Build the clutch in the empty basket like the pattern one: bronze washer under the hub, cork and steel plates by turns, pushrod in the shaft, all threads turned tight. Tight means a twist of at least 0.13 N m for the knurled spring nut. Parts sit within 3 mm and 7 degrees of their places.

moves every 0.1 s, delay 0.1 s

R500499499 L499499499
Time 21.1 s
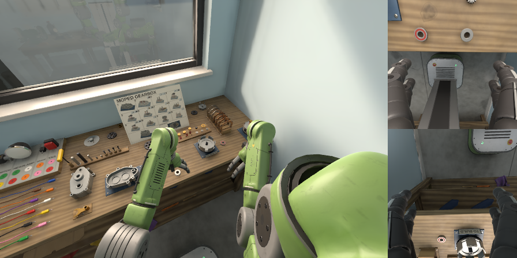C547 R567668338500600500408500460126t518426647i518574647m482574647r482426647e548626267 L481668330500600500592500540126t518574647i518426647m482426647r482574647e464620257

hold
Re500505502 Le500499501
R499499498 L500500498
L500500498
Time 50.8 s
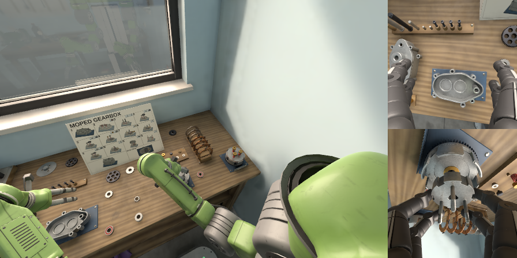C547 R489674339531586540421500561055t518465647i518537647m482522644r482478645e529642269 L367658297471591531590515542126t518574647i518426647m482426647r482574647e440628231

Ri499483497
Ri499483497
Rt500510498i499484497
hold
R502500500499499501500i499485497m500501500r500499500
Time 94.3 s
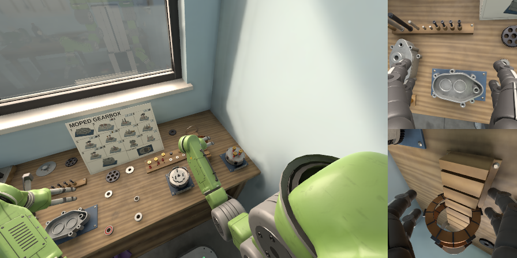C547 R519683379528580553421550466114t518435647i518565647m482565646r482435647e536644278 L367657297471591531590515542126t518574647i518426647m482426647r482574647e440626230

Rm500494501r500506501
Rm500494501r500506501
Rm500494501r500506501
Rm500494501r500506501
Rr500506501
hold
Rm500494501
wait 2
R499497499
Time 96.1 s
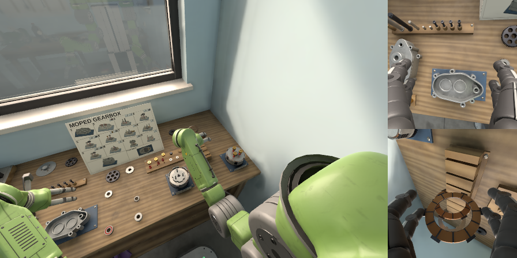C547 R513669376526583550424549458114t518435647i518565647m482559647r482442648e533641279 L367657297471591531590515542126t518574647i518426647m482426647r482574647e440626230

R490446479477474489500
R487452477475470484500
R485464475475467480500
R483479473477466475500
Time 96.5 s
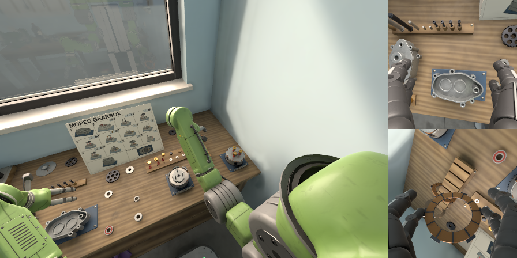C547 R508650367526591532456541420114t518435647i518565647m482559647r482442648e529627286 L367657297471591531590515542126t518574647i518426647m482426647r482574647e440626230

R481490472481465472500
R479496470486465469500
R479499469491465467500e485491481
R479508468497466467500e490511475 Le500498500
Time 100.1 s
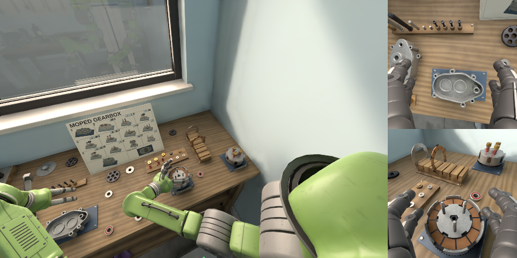C547 R488675339557542571578501437117t518433647i518566647m482561648r482439648e522630266 L367658297471591531590515542126t518574647i518426647m482426647r482574647e440627231

R510464547490529525500t500502500r500496499
R512471552492532530500
R513481553496534533500
R514491552501535533500m500501500
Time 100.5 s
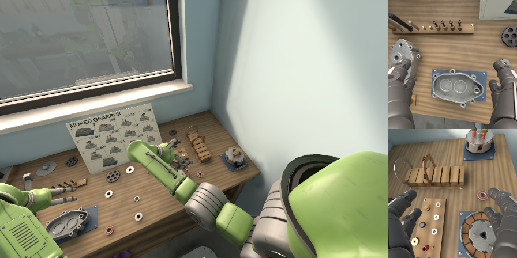C547 R493662358558572538541515410114t518435647i518565647m482564647r482436647e516620281 L368658297471591531590514542126t518574647i518426647m482426647r482574647e441627231

R513498550507535533500
R512501548513534532500
R511504547518534530500
R509506546522535527500
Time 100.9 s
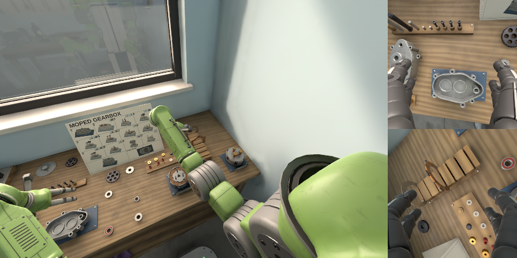C547 R497662379534591524480532407114t518435647i518565647m482565647r482436647e516619299 L368657297471591531590515542126t518574647i518426647m482426647r482574647e440627230

R506511545526535522500
R504516544529534518500
R503520539527529513500
R503520530522522508500
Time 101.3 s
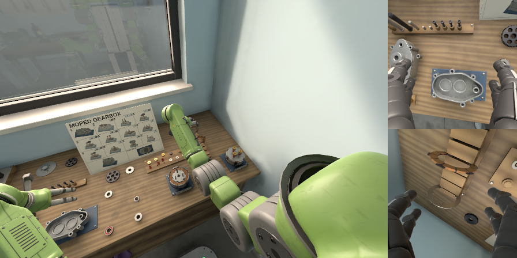C547 R499667399525587543430547446114t518435647i518565647m482565647r482435647e520626305 L367657297471591531590515542126t518574647i518426647m482426647r482574647e440627230

R503516517514512504500
R503511506
R502505500503500500500
R501501499501500500500
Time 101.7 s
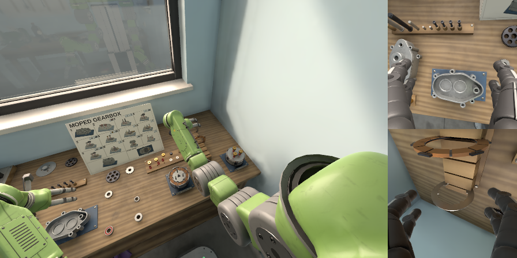C547 R501673406528581552420550466114t518435647i518565647m482565647r482435647e520629305 L368658297471591531590515542126t518574647i518426647m482426647r482574647e441627230

hold
hold
hold
hold
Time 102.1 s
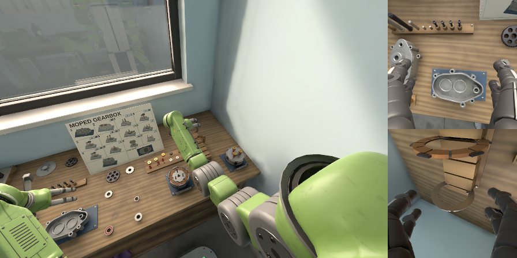C547 R501673406528580553420550466114t518435647i518565647m482565647r482435647e520630305 L367657297471591531590515542126t518574647i518426647m482426647r482574647e440627230

R500500498
hold
hold
hold
R503503500
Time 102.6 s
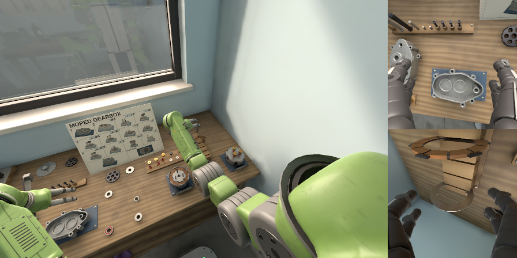C547 R501673406528580553420550466114t518435647i518565647m482565647r482435647e520630305 L367657297471591531590515542126t518574647i518426647m482426647r482574647e440627230

R506508501
R510516502
R513521504501500500500
R512519504
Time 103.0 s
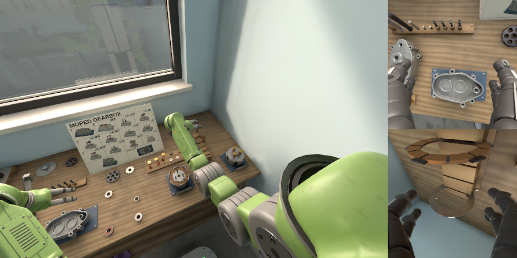C547 R504678407528580553420550466114t518435647i518565647m482565647r482435647e522631305 L368658297471591531590515542126t518574647i518426647m482426647r482574647e441627230

R508514502
R505507501
hold
hold
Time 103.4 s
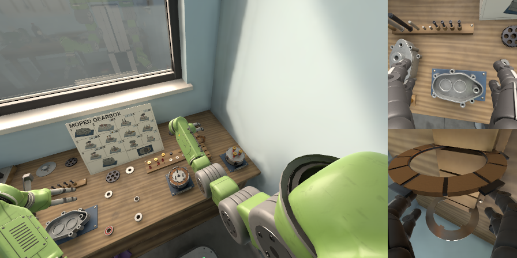C547 R506683408528580553420550466114t518435647i518565647m482565647r482435647e522632305 L367657297471591531590515542126t518574647i518426647m482426647r482574647e440627230

hold
Rm500494501r500506501
hold
Rm500494501r500506501
Rm500494501r500506501
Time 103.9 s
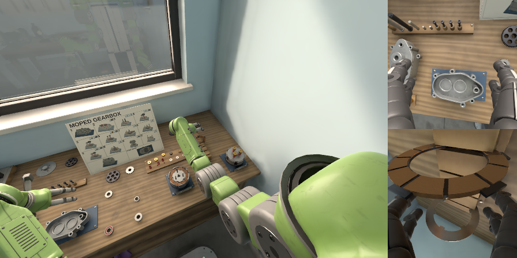C547 R506683408528580553420550466114t518435647i518565647m482561647r482439647e522632305 L367657297471591531590515542126t518574647i518426647m482426647r482574647e440627230

Rm500494501r500506501
Rm500494501r500506501
Rm500494501r500506501
Rr500506501
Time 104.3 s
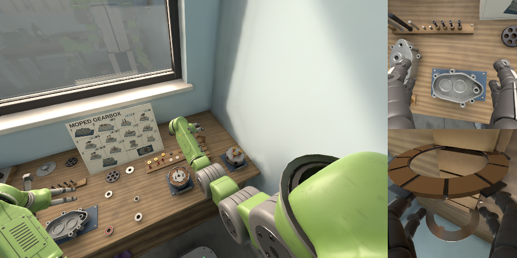C547 R506683408528580553420550466114t518435647i518565647m482555649r482445648e522632305 L367657297471591531590515542126t518574647i518426647m482426647r482574647e440627230

Rm500494501
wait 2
R499496498
R497493497r500506500
R495488497
R493484496
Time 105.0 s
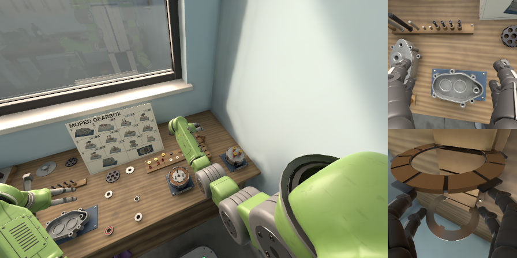C547 R505682408528580553420550466114t518435647i518565647m482554649r482446649e522632305 L367657297471591531590515542126t518574647i518426647m482426647r482574647e440627230

R491480495
R491480494
R492480492498498500500
R492481488495494499500
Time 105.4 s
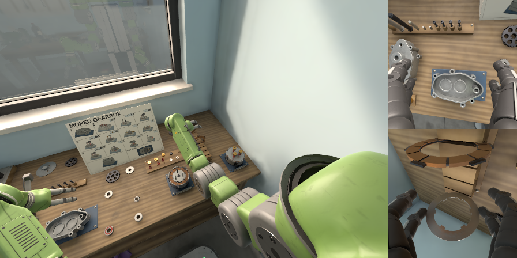C547 R502675406528580553420550466114t518435647i518565647m482554649r482446648e521631304 L367657297471591531590515542126t518574647i518426647m482426647r482574647e440627230

R494480477487486495500
R496480466480478492500
R497482458475471487500
R497485454473467482500
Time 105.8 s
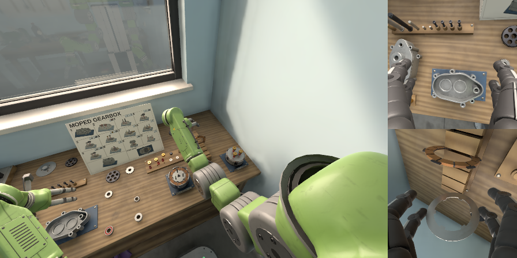C547 R499667397524587544432547444114t518435647i518565647m482554649r482446648e521629303 L368658297471591531590515542126t518574647i518426647m482426647r482574647e440627230

R495489452474465477500
R493493451477465473500
R491496449482466470500
R489497448487466468500
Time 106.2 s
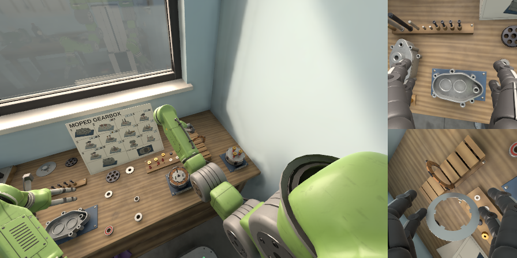C547 R496663377534590526483533407114t518435647i518565647m482554649r482446648e517622298 L367657297471591531590515542126t518574647i518426647m482426647r482574647e440627230

R489500446493465466500
R489503445499465465500
R489510443505466465500
R490516445509467467500
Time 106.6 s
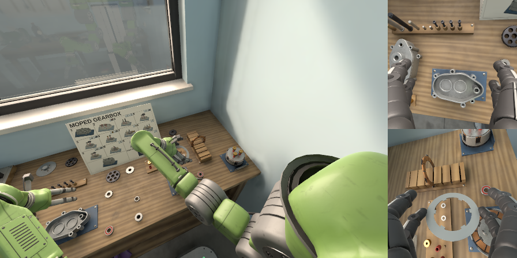C547 R491662353559567544549514414114t518435647i518565647m482554649r482446648e517624276 L368658297471591531590515542126t518574647i518426647m482426647r482574647e441627230

R493522454509472474500
R496525466508480482500
R498523481505489490500
R500518493502496496500
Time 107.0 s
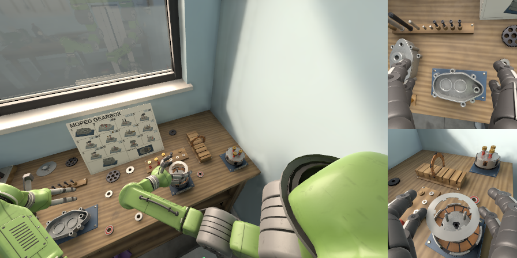C547 R488669338557542571577502437114t518435647i518565647m482554649r482446648e523630266 L367657298471591531590515542126t518574647i518426647m482426647r482574647e440627231

R501510499
hold
hold
hold
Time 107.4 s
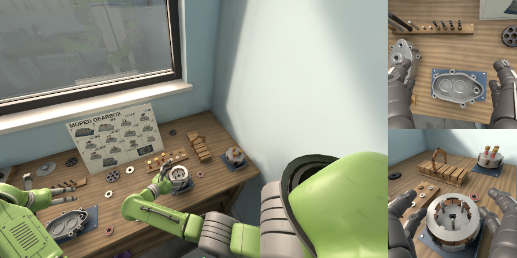C547 R488674336556539573580500439114t518435647i518565647m482554649r482446648e524632265 L367658297471591531590515542126t518574647i518426647m482426647r482574647e440627231

hold
hold
hold
hold
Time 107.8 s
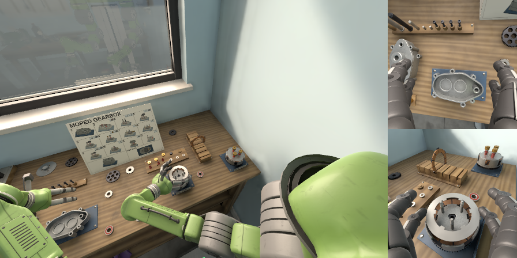C547 R487674336556539573580500439114t518435647i518565647m482554649r482446648e523632265 L367658297471591531590515542126t518574647i518426647m482426647r482574647e440627231

R502500500
R501501500
R501503499500499500500
R501505499
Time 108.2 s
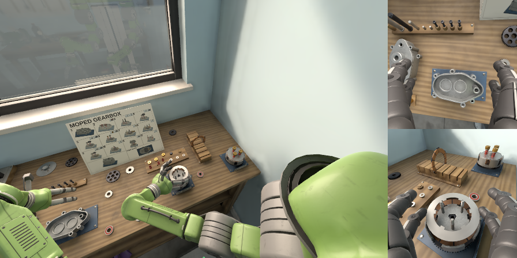C547 R487675336556539573580500439114t518435647i518565647m482554649r482446648e523633265 L367658297471591531590515542126t518574647i518426647m482426647r482574647e440627231

R501505499
R501503500
hold
hold
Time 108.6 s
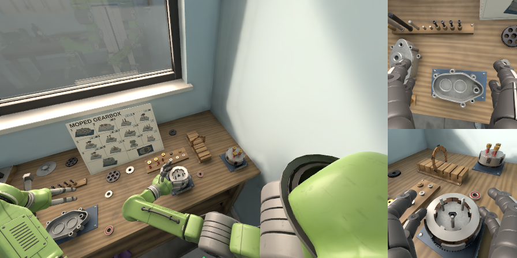C547 R487676336555539574580500440114t518435647i518565647m482554649r482446648e523633265 L367658297471591531590515542126t518574647i518426647m482426647r482574647e440627231

hold
R501500499m500497500r500503500
Rm500500501r500500501
Rt500499500i500501500m500501500r500499500
Rt500498500i500502500m500502500r500498500
R501497500t500497500i500503500m500504500r500495500
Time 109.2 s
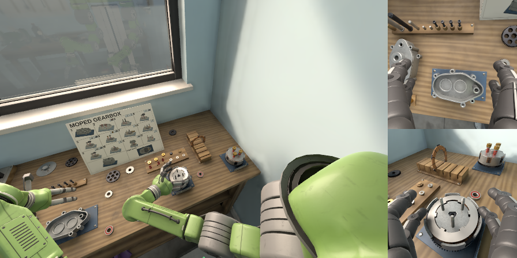C547 R487677336555539574580500440115t518435647i518566647m482555649r482445649e523633265 L367658297471591531590515542126t518574647i518426647m482426647r482574647e440627231

R502495501500501501500t500499500i500501500m500506499r500492499
R505489507497507505500t500501500i500498500m500507498r500493499
R508484516494514511500t500502500m500506498r500495498
R512481528491523520500r500497499
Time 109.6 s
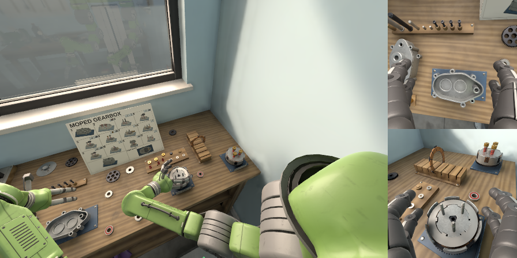C547 R488674339558543569576502435116t518434647i518566647m482561648r482438648e523632266 L367658297471591531590515542126t518574647i518426647m482426647r482574647e440628231

R517481536490530528500t500501500r500498499
R520483539493534532500m500502499
R521485539497536534500
R521490537503535534500
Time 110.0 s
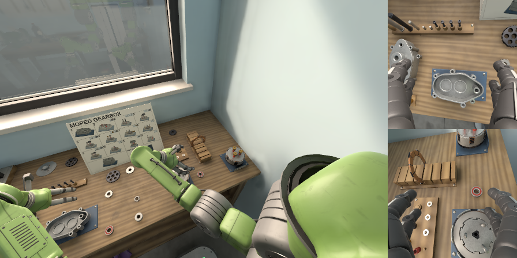C547 R496668352557574536536517408114t518435647i518565647m482564647r482435647e519626278 L368658297471591531590514542126t518574647i518426647m482426647r482574647e441627231

R521495534509535533500
R520500532514535531500
R517502531519535528500
R515504531524534524500e515521500 Le499499501
